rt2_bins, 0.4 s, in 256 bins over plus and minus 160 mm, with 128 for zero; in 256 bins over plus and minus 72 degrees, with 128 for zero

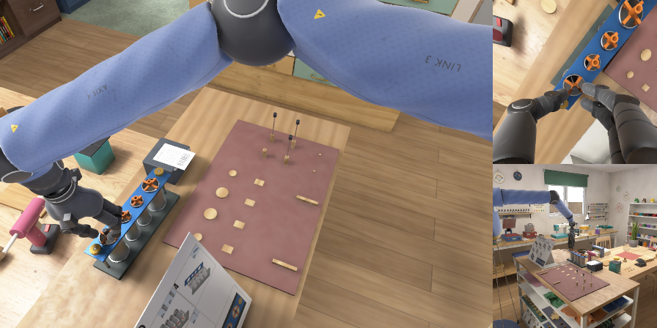R 881 138 162, -4 -11 -99, -63 -77 11, 22, tips 0 -23 176, 15 21 178, -15 21 178. Base. Camera 366 212 909, 41 -49 -77, -75 -66 2

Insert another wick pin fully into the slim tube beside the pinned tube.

0 120 97 178 128 127 124 215 128 128 128 128 128 128 128 128 128 128 128 128
